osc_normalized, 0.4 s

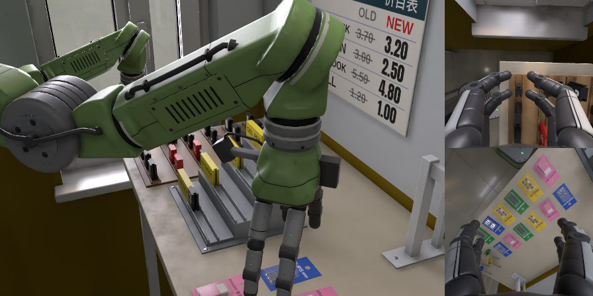R 337 -491 1052, 0 0 -100, 83 56 0, 126, tips 18 -74 147, 18 74 147, -18 74 147, -18 -74 147. L 458 256 903, 7 28 -96, 98 -22 0, 25, tips 19 21 146, 18 -21 146, -18 -20 146, -18 20 146. Base. Camera 30 -833 1429, 48 75 -46, 84 -55 -2

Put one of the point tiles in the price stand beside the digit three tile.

[0.000, 0.000, 0.000, 0.000, 0.000, 0.000, -1.00, 0.000, 0.000, 0.000, 0.000, 0.000, 0.000, 0.000, 0.000, 0.000, 0.000, 0.000, 0.000, -0.004, -0.002, -0.089, 0.000, 0.000, 0.000, 0.67, 0.000, 0.024, 0.013, 0.000, -0.040, 0.021, 0.000, -0.045, 0.021, 0.000, 0.047, 0.022, 0.000, 0.000, 0.000]
